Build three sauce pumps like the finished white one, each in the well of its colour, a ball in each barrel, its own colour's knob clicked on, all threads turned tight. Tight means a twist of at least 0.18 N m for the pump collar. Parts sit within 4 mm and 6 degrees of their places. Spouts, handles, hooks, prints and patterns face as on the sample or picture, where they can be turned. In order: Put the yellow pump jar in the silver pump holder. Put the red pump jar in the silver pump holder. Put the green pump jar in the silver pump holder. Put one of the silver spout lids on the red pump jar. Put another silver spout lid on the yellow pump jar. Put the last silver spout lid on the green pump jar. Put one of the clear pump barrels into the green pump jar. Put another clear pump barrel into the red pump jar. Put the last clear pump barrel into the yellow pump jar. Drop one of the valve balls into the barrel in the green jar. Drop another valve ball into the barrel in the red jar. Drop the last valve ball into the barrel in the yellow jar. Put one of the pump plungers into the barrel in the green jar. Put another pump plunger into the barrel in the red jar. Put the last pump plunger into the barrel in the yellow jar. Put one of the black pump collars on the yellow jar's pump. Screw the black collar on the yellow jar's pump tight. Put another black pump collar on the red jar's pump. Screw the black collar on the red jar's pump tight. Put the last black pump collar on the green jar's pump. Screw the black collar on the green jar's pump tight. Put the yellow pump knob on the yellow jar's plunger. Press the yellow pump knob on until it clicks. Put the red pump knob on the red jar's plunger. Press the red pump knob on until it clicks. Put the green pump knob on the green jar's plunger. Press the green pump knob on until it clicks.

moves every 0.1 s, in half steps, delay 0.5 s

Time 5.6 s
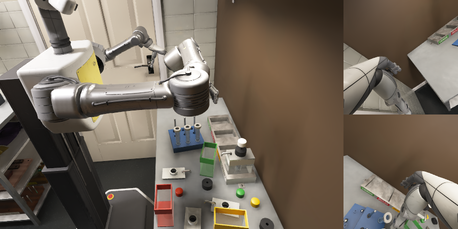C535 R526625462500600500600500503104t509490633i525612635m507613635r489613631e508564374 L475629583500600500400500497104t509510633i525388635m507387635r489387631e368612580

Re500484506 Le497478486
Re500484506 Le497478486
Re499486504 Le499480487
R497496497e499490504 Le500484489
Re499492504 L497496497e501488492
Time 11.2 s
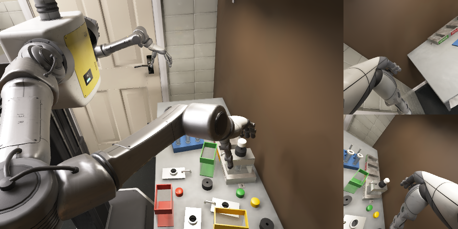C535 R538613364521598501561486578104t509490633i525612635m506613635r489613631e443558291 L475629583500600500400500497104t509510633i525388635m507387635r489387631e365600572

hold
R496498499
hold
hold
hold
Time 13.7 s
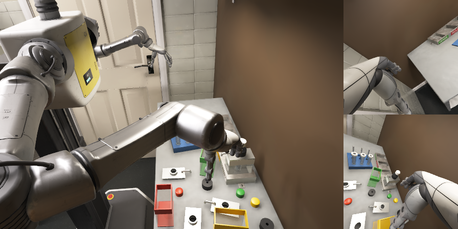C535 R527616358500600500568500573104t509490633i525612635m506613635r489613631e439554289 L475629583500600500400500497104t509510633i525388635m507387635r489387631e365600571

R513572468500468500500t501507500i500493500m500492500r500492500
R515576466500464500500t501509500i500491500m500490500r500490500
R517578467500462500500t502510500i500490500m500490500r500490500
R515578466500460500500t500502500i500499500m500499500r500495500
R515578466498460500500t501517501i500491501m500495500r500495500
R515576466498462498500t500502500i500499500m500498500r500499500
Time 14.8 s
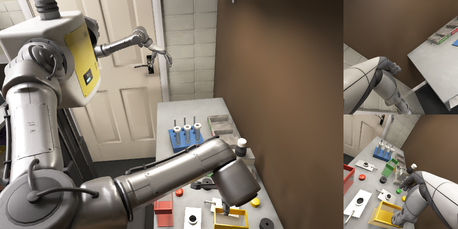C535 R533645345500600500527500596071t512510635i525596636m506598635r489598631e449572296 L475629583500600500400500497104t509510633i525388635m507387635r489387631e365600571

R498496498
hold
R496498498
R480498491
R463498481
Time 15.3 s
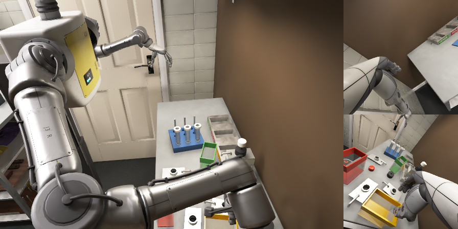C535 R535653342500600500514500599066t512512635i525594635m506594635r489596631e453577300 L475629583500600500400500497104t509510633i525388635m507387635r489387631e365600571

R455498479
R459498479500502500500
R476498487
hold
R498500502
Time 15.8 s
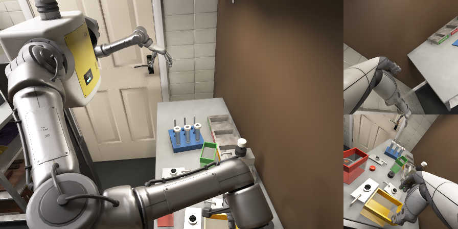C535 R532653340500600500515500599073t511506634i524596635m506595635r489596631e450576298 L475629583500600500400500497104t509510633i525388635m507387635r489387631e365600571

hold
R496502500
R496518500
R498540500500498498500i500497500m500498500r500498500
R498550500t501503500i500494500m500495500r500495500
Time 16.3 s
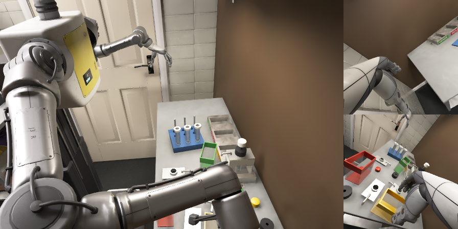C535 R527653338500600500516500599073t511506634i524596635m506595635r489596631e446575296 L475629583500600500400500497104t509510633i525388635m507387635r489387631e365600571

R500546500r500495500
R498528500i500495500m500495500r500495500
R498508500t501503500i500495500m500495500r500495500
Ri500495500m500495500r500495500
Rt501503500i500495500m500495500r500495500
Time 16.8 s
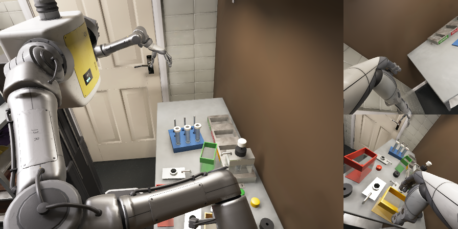C535 R526660338500600500515500599070t511507634i524593635m506593635r489594631e446579297 L474629583500600500400500497104t509510633i525388635m507387635r489387631e365600571

Rt501504500i500495500m500495500r500495500
Rt501504500i500495500m500495500r500495500
Rt500501500i501500500m500499500r500495500
Rt500509499i500497499m500499499r500499500
R498494500t501518498i499493499m500497499r500498500e506492498
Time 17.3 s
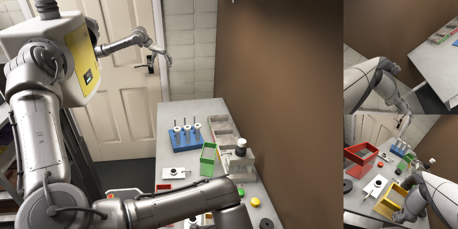C535 R526664338500600500515500599058t512511634i524585635m506586635r489586631e446581298 L474629583500600500400500497104t509510633i525388635m507387635r489387631e365600571

R498466500t502524497i499489499m500495499r500497499
R498434502t501521497m500494499
R500404506500498500500t501523497i499486498m500491499
R502388512500496500500t501523496m500491498
R505382522500496500500t501523496
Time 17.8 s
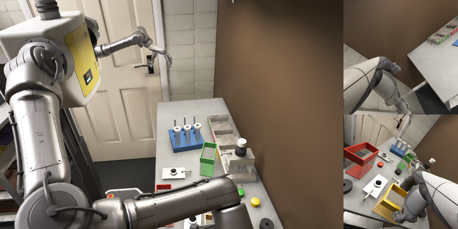C535 R526664338500600500515500599054t512513634i525583635m506584635r489583632e447580298 L475629583500600500400500497104t509510633i525388635m507387635r489387631e365600571

R507386530500496502500t501523496m500492498e512446492
R511392542502496502500t501524496r500497500e520452499
R516396551502496500500t501524496
R520408565500496500500t501524496
R522416575500496500500t501523496
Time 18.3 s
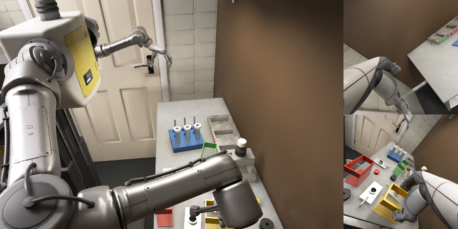C535 R527641340501600499513501599053t512513634i525582636m506582635r489583631e446568294 L474629583500600500400500497104t509510633i525388635m507387635r489387631e365600572

R525430587502496500500t501524496
R527442595502496500500t501523496
R531456603500496500500t501523496
R531466607500496500500t501523496
R533476609t501524497e576510558
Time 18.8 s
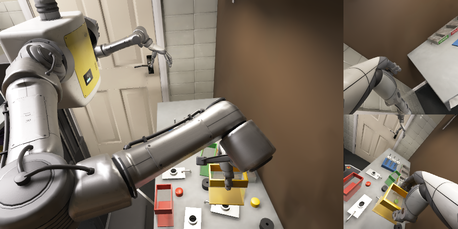C535 R532616354500600499509501600053t512513634i525582636m507582635r489583631e453559295 L475629583500600500400500497104t509510633i525388635m507387635r489387631e365600572

R533486609502496498500t501524497e572512562
R533494609500496498500t501524496e572518570
R533502609500496498500t501524496e570520576
R533512609t501524496e564520578
R531522605502496498500t501524496e560520582
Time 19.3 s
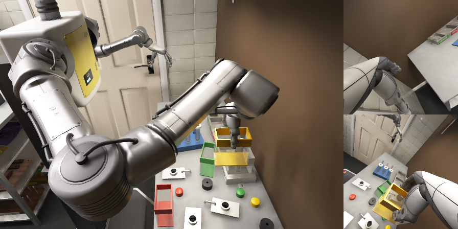C535 R540605381500600499506501600053t512513634i525582636m507582635r489583631e470561307 L475629583500600500400500497104t509510633i525388635m507387635r489387631e365600572

R529534597t501523496
R527548589502496498500t501523496
R524564577t500523496
R520578567500496498500t500524496
R516590555t500523496
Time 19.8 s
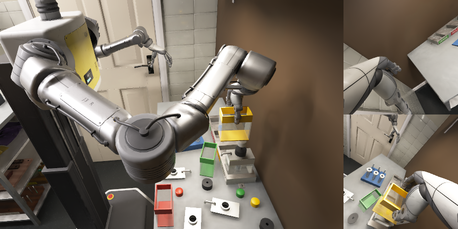C535 R549607409500600499503501600053t512513634i525582636m507582635r489583631e487566326 L475629583500600500400500497104t509510633i525388635m507387635r489387631e365600571

R511600542500496498500t500523496
R507610528502496498500t500523496
R504612516t500523497
R502598506502498498500t500523497i500487498
R500576500500498498500t500524497e493528526
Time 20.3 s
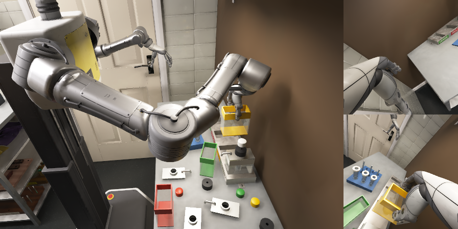C535 R556624429500600499499501600053t512513634i525582636m507582635r489583631e495575345 L475629583500600500400500497104t509510633i525388635m507387635r489387631e365600571

R498544496t500524496
Rt500524496
Rt500524496
Rt500524496
Rt500524496
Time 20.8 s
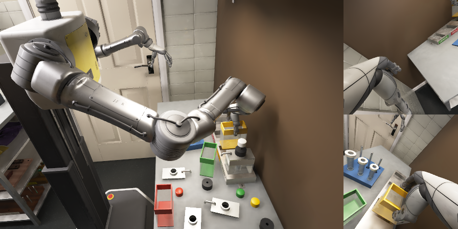C535 R558650435500600500496500600053t512513634i525581636m507582635r489583631e494587356 L475629583500600500400500497104t509510633i525388635m507387635r489387631e365600571

Rt500524496
Rt500524496
R498496496t500524496
Rt500524496
Rt500524496
Rt500524496r500496499
Rt500524496
R498502498504502502500t500524496
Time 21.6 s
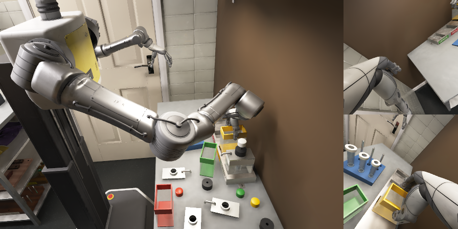C535 R558652434500600500496500600053t512513634i526581636m507582635r489583631e494587356 L475629583500600500400500497104t509510633i525388635m507387635r489387631e365600571

R498508498512504506500t500524496r500497500
R496512496514504508500t500524496
R496510496t500524496
R500506494t500524496
R508500490t500524496r500496499
R508498490500500498500t500524496
R500500498496500496500t500524496
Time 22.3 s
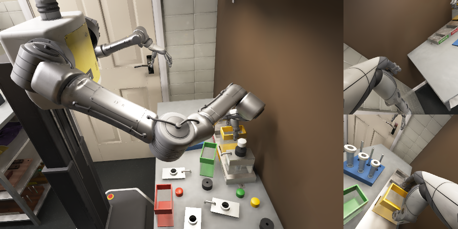C535 R558653434498600505498495600053t512513634i526581636m507582635r489583631e493589356 L475629583500600500400500497104t509510633i525388635m507387635r489387631e365600571

R494504502492500496500t500524496
R492506506490500494500t501524496
R492506506t501524496
R494504502496500496500t501524496
Rt501524496
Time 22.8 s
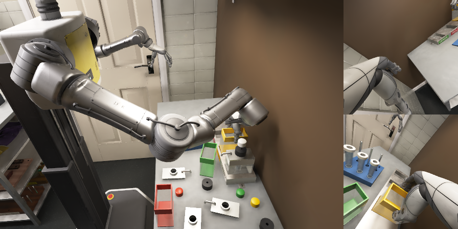C535 R559655433497600507498493600053t512513634i526581636m507582635r489583631e493590357 L475629583500600500400500497104t509510633i525388635m507387635r489387631e365600571

Rt501524496
Rt501524496i498488497
R498504498t501524496
R496516498t501524496
R496526500t501524497i499488498
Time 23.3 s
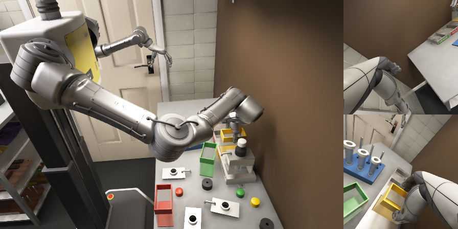C535 R558656435500600501498499600053t512513634i526581636m507582635r489583631e493590357 L475629583500600500400500497104t509510633i525388635m507387635r489387631e365600571

R496526500500502498500t501524497
R496518500t501524496
R496506500500500498500t501524496
Rt501524496
Rt501524497
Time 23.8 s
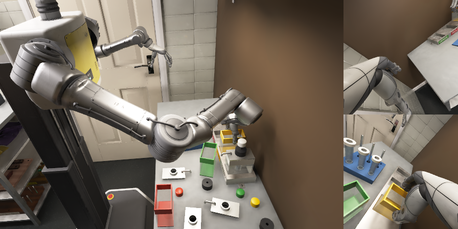C535 R558660435500600501498499600053t512513634i525582635m507582635r489583631e492591358 L475629583500600500400500497104t509510633i525388635m507387635r489387631e365600571

Rt501524497
Rt501524496
R498500498t500518498i499491499m499495499r500498500
Rt500506500i500497500m500498500r500499500
R498498498500498500500t500499500i500501500m500501500r500501500
hold
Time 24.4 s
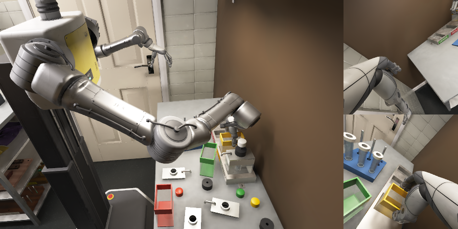C535 R558662435501600501498499600053t512513634i525582635m507582635r489583631e492593359 L475629583500600500400500497104t509510633i525388635m507387635r489387631e365600571

Ri500501500m500501500r500501500
Rt500499500i500501500m500501500r500501500
Rt500497500i500503500m500503500r500503500
Rt499494500i500508500m500508500r500508500
Rt499495500i500509500m500509500r500509500
R496496498t500502500i500503500m500503500r500503500
R496474498t500501500i500503500m500503500r500503500
R496444496502498500500t500499500i500504500m500503500r500504500
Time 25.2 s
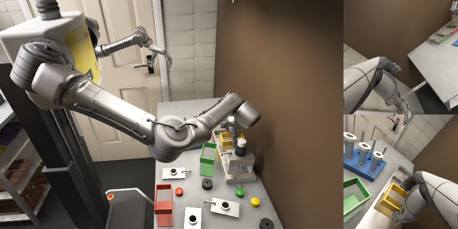C535 R558662435501600501498499600059t512510634i525584635m507585636r489585631e492593359 L475629583500600500400500497104t509510633i525388635m507387635r489387631e365600571

R487426484502486500500t500498500
R469428469500474500500
R451444452500466500500e500466450
R438462438500462502500e492474444
R430478428500458502500
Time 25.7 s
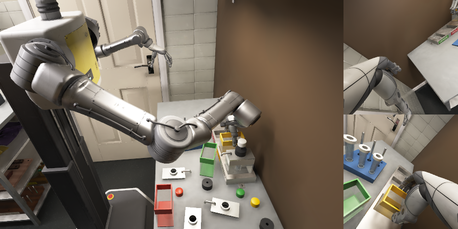C535 R557657435501600501497499600070t511507634i525593635m507594636r489594632e492591357 L475629583500600500400500497104t509510633i525388635m507387635r489387631e365600571

R426488426500458502500
R424496428498458502500
R424500428498458502500
R426506428500458504500
R426508428500458504500
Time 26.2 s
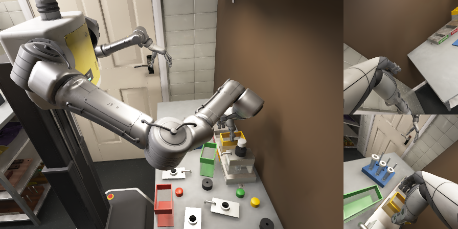C535 R545645423502600502469499595073t511506634i525596635m507595636r489596631e490584343 L474629583500600500400500497104t509510633i525388635m507387635r489387631e365600571

R426512426498458502500
R426512426498458502500
R426514428500460502500e471486457
R426512428500460502500e469486457
R426514428498458502500
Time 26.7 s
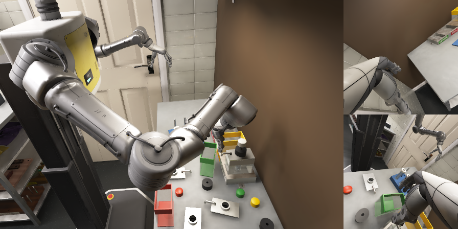C535 R527645405501600502436499577073t511506634i525596635m507595636r489596631e483583329 L474629583500600500400500497104t509510633i525388635m507387635r489387631e365600572

R426514428498458502500
R426514428498458502500
R426512428500458502500
R424514428500458502500
R426514428498460500500
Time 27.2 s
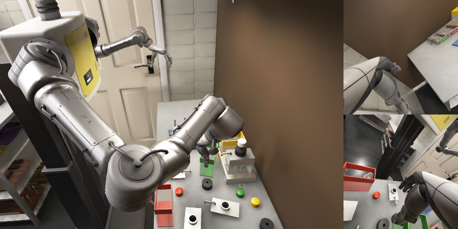C535 R509648387501600501413500550073t511506634i525596635m507595636r489596631e474580316 L474629583500600500400500497104t509510633i525388635m507387635r489387631e365600572

R432512436498464500500
R444508446500470502500
R465504465500480502500
hold
R496500498
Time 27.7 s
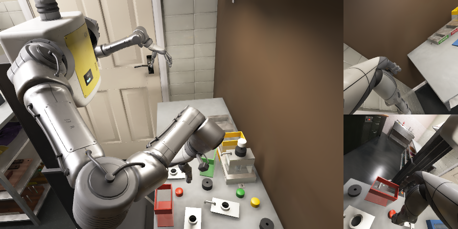C535 R490652369501600501401500515073t511506634i525596635m507595636r489596631e463577306 L475629583500600500400500497104t509510633i525388635m507387635r489387631e365600572

hold
R498500500
hold
hold
R498500500
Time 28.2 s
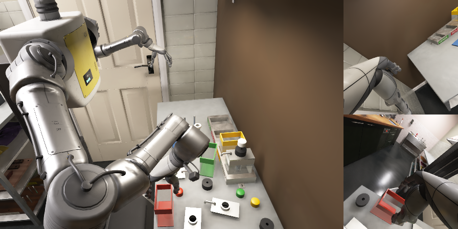C535 R483653361500600500400500500073t511506634i525596635m507595636r489596631e458575302 L475629583500600500400500497104t509510633i525388635m507387635r489387631e365600572

hold
R498500500
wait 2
R498520498
R498542498t500501500i499498500m500498500r500499500
R498552498t501505500i499495500m500495500r500495500
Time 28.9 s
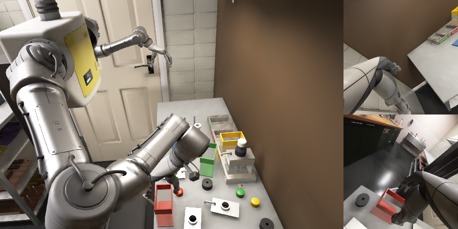C535 R483653362500600500400500501073t511506634i525596635m507595636r489596631e458575302 L475629583500600500400500497104t509510633i525388635m507387635r489387631e365600572

R498546498i500495500
R496526498i500495500m500495500r500495500
R498508498t501504500i500495500m500495500r500495500
Rt501504500i500495500m500495500r500495500
Rt501504500i500495500m500494500r500495500
R498498500t501504500i500495500m500494500r500495500
